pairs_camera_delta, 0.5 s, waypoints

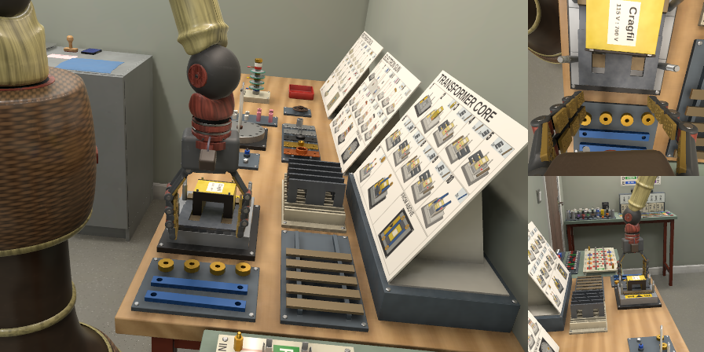R -100 93 859, -9 91 41, 99 4 11, 103. Base. Camera 498, 9 -91 -41

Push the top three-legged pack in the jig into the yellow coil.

position x=+0 y=-7 z=+36 rotation rx=-0.2 ry=+0.1 rz=-0.1 grip=-3 | base forward=+0 left=+0 turn_left=+0.0
